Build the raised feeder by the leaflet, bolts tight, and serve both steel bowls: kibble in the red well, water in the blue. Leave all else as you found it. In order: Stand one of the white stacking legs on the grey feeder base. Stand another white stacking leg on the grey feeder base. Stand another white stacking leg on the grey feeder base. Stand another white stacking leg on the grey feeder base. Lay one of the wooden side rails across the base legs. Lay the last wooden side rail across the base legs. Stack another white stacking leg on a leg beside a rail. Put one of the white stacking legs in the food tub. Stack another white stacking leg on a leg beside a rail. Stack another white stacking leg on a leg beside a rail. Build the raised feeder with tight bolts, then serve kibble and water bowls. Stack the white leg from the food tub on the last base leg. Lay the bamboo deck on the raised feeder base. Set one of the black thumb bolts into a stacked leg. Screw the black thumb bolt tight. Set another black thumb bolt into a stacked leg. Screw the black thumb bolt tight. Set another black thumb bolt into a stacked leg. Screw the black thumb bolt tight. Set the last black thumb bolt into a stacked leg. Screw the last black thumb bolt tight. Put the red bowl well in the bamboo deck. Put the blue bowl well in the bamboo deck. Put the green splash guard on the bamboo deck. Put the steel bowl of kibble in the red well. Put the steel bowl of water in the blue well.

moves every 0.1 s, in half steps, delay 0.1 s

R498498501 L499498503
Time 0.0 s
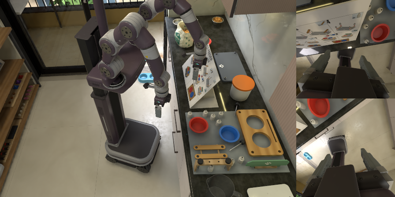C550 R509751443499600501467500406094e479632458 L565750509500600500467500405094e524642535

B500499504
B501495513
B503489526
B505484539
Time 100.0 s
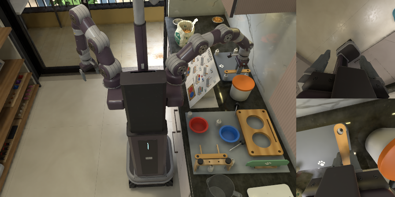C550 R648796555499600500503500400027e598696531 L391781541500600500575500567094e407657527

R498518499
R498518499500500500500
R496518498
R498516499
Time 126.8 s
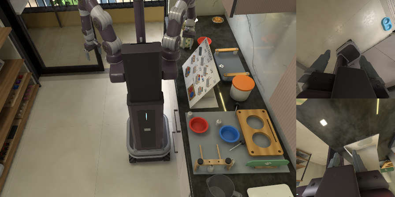C550 R565786615488588453597500476042e555677610 L388784599500600500574500567094e404661584

R499446497e501448498 L499444497e501446498
R499440497e498444495 L499440497e505444494
R499444497e499448497 L501446498e504450497
R501450498e501452498 L501452498e500454500
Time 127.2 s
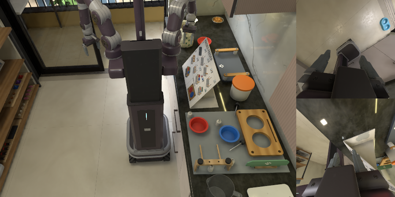C550 R565774615489588453597500476042e555666610 L387772599500600500574500567094e405650583

R501458498e502458501 L501458498e496458503
R499470497e504468506 L499470497e489468508
hold
hold
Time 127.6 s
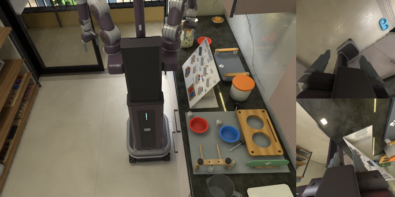C550 R565767615488588453597500476042e555657610 L388765599500600500574500567094e404642584

hold
hold
hold
R501498498
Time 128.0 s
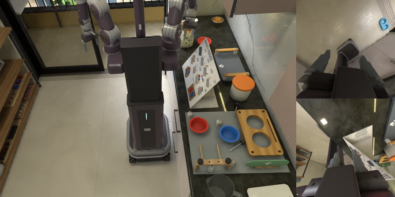C550 R564767615488588453597500476042e555657611 L388765599500600500574500567094e404641584

B497500500
B492500500
B487500500
B481500500
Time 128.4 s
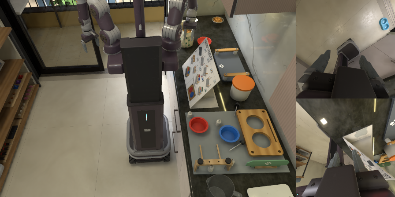C550 R565767614488587453597500476042e555657609 L388765597500600500574500567094e404641583

B475500500
B470500500
B465500499
B459500499
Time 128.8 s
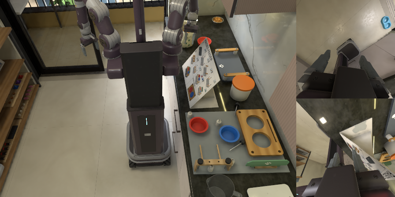C550 R565767602488588453597500476042e556657599 L388765586500600500574500567094e404641573

L501498498 B455500500
B451500500
B447500499
B442500499
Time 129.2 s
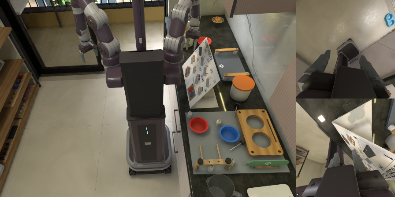C550 R566767583488588453597500476042e557657580 L389765567500600500574500567094e405641555

B439500500
B436500500
B433500499
B430500499
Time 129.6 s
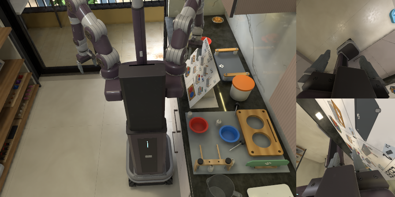C550 R567767556488588453597500476042e558657555 L390765540500600500574500567094e406641529

B428500499
B426500499
B425500499
B424500500
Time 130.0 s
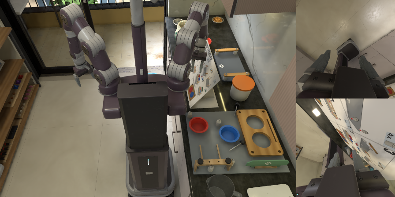C550 R568767525488588453597500476042e559657524 L391765510500600500574500567094e407641499

B423500500
B424500499
B424500499
B424500499
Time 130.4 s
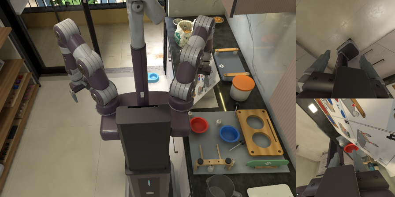C550 R569767493488588453597500476042e560657492 L392765478500600500575500567094e408641467

B425500499
B427500499
B429500500
B431500500
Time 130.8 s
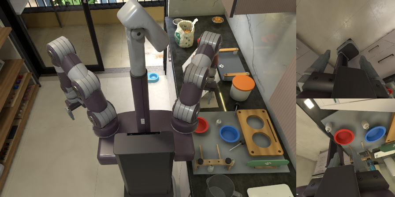C550 R571767461488588453597500475042e561657460 L394765446500600500575500566094e409641436

B434500499
B437500499
B441500499
B444500500
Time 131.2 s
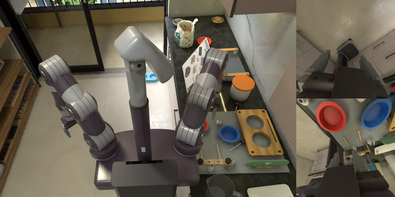C550 R572767433488588453597500475042e562657432 L394765419500600500575500566094e410641408

B448500500
B452500500
B458500499
B462500499
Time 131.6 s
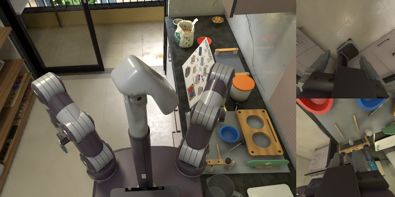C550 R572767411488588453597500475042e563657409 L395765397500600500575500566094e411641385

B467500500
B472500500
B478500500
B483500500
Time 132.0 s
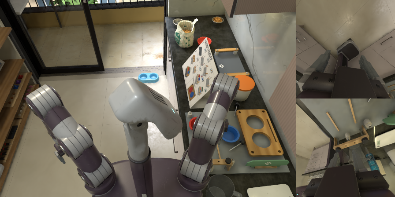C550 R573767398488588453597500475042e563657395 L396765384500600500575500566094e411641371

B488500500
hold
hold
hold
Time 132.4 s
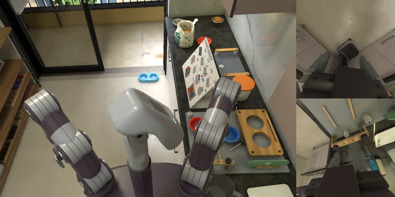C550 R573767394488588454597500475042e564657390 L396765380500600500575500566094e412641366

hold
hold
hold
R500512496497496501500
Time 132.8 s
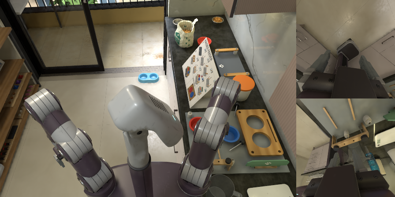C550 R573767395488588453597500475042e564657390 L396765381500600500575500566094e412641366

R501530498495490502500
R502554501490482502500
R502570501488478501500
R502578501487474500500
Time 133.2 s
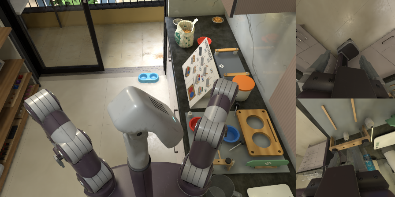C550 R573775395491585447599500484042e564663395 L396765381500600500575500566094e412641366

R501574498487476500500
R501556498489482499500
R501536498494488499500
R501516498
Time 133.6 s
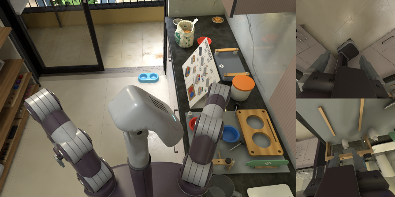C550 R573789395499579439600500499042e564678404 L396765381500600500575500566094e412641366

hold
hold
hold
hold
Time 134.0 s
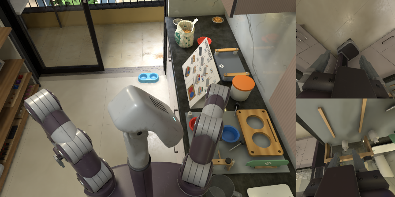C550 R573790395500579439600500500042e563681405 L396765381500600500575500566094e412641366

R498512490
R497524479
R498530472
R498534471
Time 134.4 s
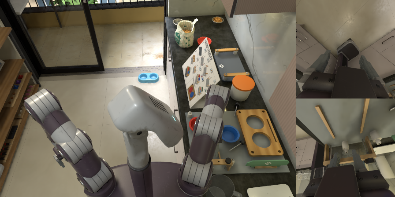C550 R573794392500579439600500500042e564682405 L396765381500600500575500566094e412641366

R499536469
R501536470
R500536471
R498536471
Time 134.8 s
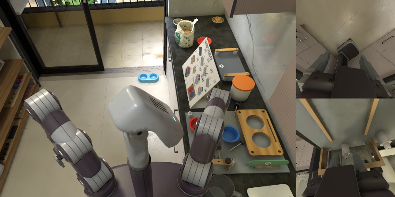C550 R573802386500579439600500500042e566688405 L396765381500600500575500566094e412641366

R499530473
R499522479
R501512489502500501500
hold
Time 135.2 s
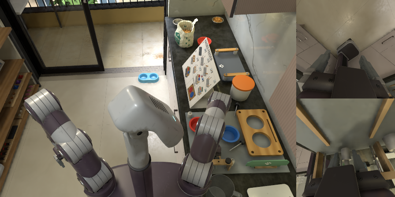C550 R573808381500579439600500500042e567693405 L396765381500600500575500566094e412641366

hold
R499498497500500500460
R499498497500500500460
R499498497500500500460
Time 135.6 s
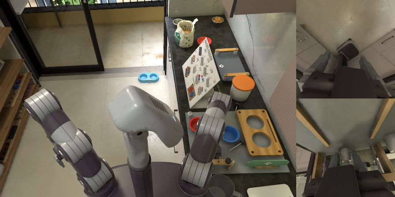C550 R573808381500579439600500500028e568694405 L396765381500600500575500566094e412641366

hold
hold
hold
hold
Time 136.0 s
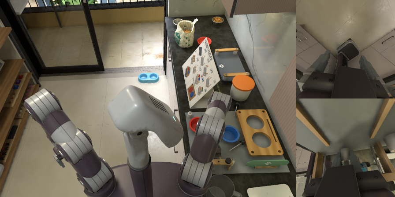C550 R573808381500579439600500500027e568694405 L396765381500600500575500566094e412641366

hold
hold
hold
R502500496
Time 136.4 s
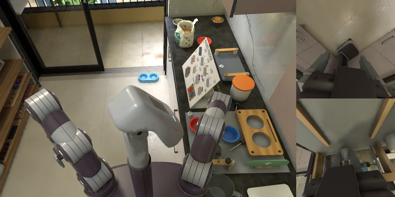C550 R573808381500579439600500500027e568694405 L396765381500600500575500566094e412641366

hold
hold
hold
R500496509
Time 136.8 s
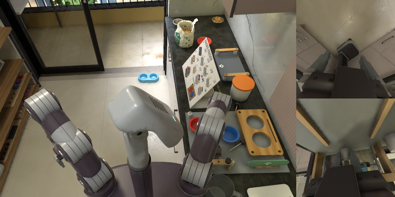C550 R573808381500579439600500500027e568694405 L396765381500600500575500566094e412641366

R499492522
R500490529
R501490531
R500480533
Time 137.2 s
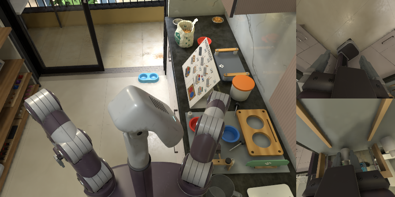C550 R573807386500579439600500500027e567694406 L396765381500600500575500566094e412641366

R503466537
R512450545500498500500
R527444546500494500500
R564462528501482498500
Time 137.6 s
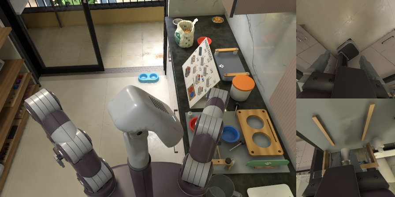C550 R574799395501579439600500502027e565689407 L396765381500600500575500566094e412641366

R598482508501470498500
R601478510501458498500
R591458527504448497500
R578438545502444496500
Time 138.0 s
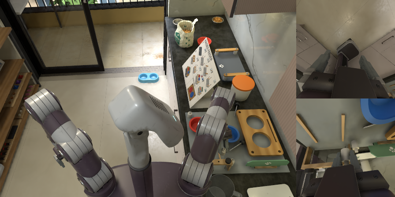C550 R593793400515580442597500525027e570686405 L396765381500600500575500566094e412641366

R571426555502442496500
R568420563502442496500
R570420564502442496500
R570422564501442498500
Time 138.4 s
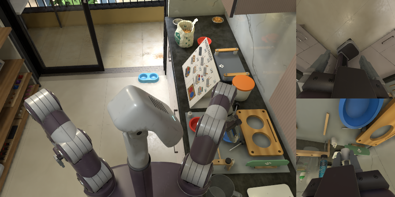C550 R607778412537581455579499562027e568676402 L395765381500600500575500566094e412641366

R569422565503442499500
R568420567503442499500
R566420566503442499500
R563420567506442501500
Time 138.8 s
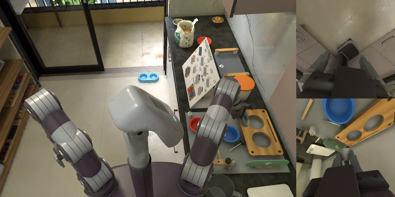C550 R622762426552582475547498588027e568667398 L396765381500600500575500566094e412641366

R559424563507444503500
R546440548504456502500
R534458531500470496500
R517478515498484495500
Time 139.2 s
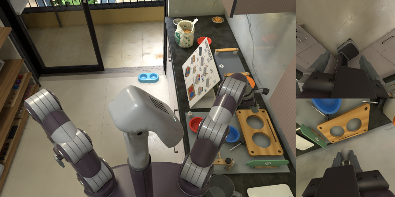C550 R633748439556583496513496599027e570660393 L396765381500600500575500566094e412641366

R505492504
hold
hold
hold
